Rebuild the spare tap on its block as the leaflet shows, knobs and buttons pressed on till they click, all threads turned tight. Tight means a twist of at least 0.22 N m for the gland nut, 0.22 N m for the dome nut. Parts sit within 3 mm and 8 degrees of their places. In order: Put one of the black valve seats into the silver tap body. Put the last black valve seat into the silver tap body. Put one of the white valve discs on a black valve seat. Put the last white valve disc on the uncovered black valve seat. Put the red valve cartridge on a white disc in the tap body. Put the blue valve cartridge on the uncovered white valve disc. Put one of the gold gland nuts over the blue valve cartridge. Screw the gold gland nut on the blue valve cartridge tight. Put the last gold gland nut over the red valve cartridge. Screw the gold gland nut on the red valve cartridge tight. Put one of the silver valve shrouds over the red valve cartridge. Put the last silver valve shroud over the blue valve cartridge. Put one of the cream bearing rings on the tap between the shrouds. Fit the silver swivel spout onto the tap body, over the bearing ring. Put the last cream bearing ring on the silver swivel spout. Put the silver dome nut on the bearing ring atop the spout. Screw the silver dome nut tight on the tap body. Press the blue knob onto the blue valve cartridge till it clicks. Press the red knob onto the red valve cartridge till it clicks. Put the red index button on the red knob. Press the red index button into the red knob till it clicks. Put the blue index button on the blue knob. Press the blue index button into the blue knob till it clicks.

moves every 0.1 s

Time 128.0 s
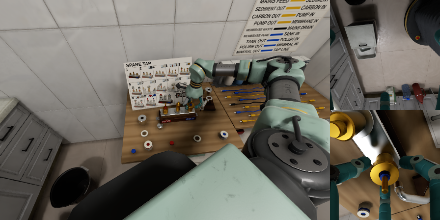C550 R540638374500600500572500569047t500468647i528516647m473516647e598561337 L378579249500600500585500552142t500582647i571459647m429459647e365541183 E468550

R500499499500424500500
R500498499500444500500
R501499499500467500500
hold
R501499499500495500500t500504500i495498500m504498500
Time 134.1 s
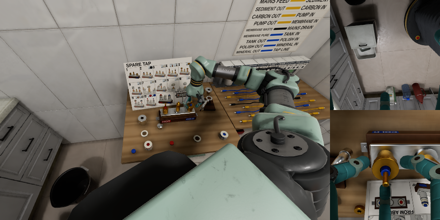C550 R540634374500600500408500539052t500466646i529517647m471517646e599570335 L378580249500600500585500552142t500582647i571459647m429459647e365541182 E468550

R530455505
R543457508
R552464510
R556470510
R553478510
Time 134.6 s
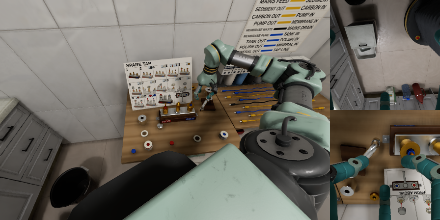C550 R555619377500600500408500539054t500465646i530518647m470517646e608561329 L378580249500600500585500552142t500582647i571459647m429459647e365541183 E468550

R547485508
R537495506
R526501504
R516504502
hold
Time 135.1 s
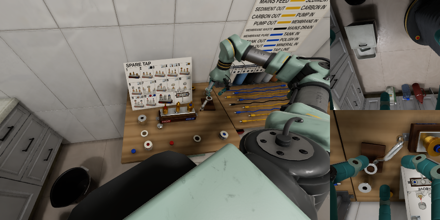C550 R569617380500600500408500539054t500465646i530518647m469517646e613558324 L377580249500600500585500552142t500582647i571459647m429459647e365541183 E468550

hold
hold
hold
B500500501
B498496507
B493490518
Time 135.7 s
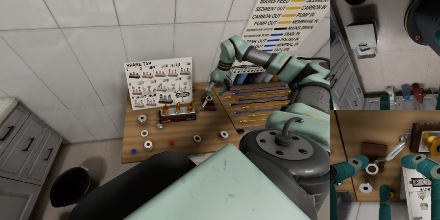C550 R570617380500600500408500539054t500465646i530518647m469517646e614558324 L378580249500600500585500552142t500582647i571459647m429459647e366541183 E468550

B488483533
B484476547
B480469558
B477463567
B475459574
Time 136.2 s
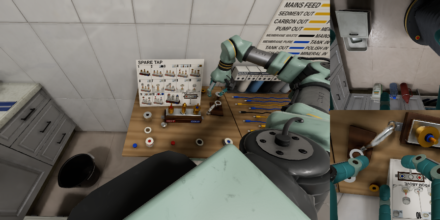C550 R570617380500600500408500539054t500465646i530518647m469517646e614557324 L378580249500600500585500552142t500582647i571459647m429459647e366541183 E468550

B474457580
B474456581
B474457580
B475459576
B477463571
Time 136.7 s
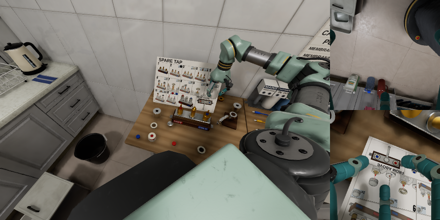C550 R570618380500600500408500539054t500465646i530518647m469517646e613558325 L377579249500600500585500552142t500582647i571459647m429459647e365541183 E468550

B480467562
B483473551
B487480537
B491488524
hold
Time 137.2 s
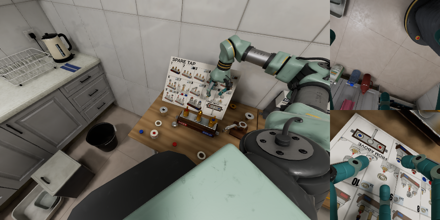C550 R569618380500600500408500539054t500465646i530518647m469517646e611558325 L377579249500600500585500552142t500582647i571459647m429459647e364541183 E468550

hold
hold
hold
hold
hold
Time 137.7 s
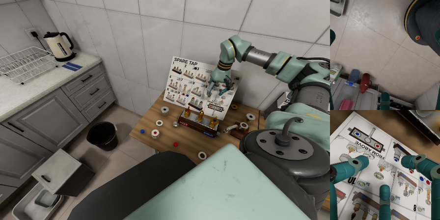C550 R570617380500600500408500539054t500465646i530518647m469517646e614558324 L378580249500600500585500552142t500582647i571459647m429459647e366541183 E468550

E490500
E465501
E434501
L499500499 E410501
E408501
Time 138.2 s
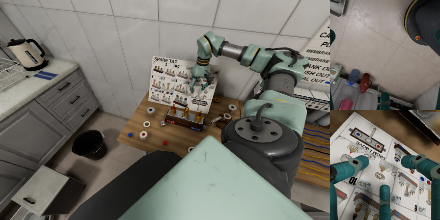C550 R539617391500600500402500520054t500465646i530518647m469517646e592558345 L376580224500600500573500568142t500582647i571459647m429459647e378541157 E457550

E429501
hold
hold
hold
hold
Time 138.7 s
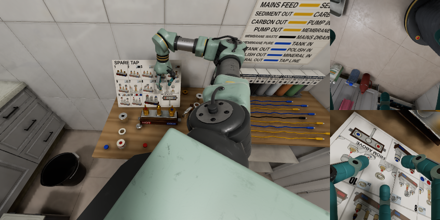C550 R499617395500600500400500495054t500465646i530518647m469517646e562558363 L382580194500600500554500584142t500582647i571459647m429459647e399541129 E443550

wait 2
R502498498
R509496495500498500500
R519495491500495500500
R535498484501492500500
R548504478501489500500
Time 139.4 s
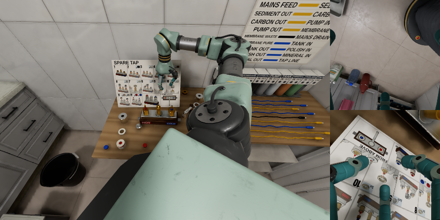C551 R503617393500600500400500491054t500465646i530518647m469517646e566555362 L382580194500600500554500584142t500582647i571459647m429459647e400541128 E443550

R559510473501487500500
R564515470500485500500
R567517469500484500500
R568519469500484500500e544469462
R568521471500484501500
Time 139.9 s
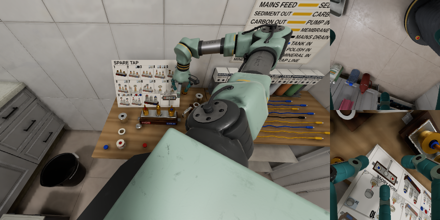C550 R526623383500600501404501472054t500465646i530518647m469517646e585543349 L382580194500600500554500584142t500582647i571459647m429459647e399541129 E443550

R568523473500484501500
R569526480500484501500
R566528490500484500500
R554530512501485500500
R538530534501485500500
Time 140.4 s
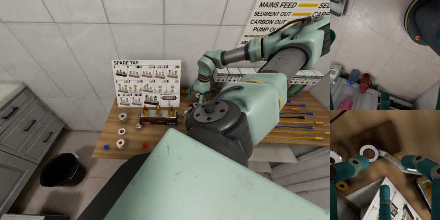C550 R551633377499600502412500453054t500465646i530518647m469517646e595536337 L382580194500600500554500584142t500582647i571459647m429459647e399541129 E443550

R516526553501484500500
R497522564501484500500
R482516568501484500500
R475513569501484500500
R472512567501484500500
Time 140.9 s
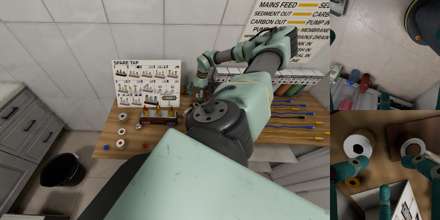C551 R551642400498600502423500436054t500465646i530518647m469517646e585545349 L382580194500600500554500584142t500582647i571459647m429459647e399541129 E443550

R472512564501485500500
R474513558501486500500
R477514550501488500500
R482515539501490500500
R487514528502492500500
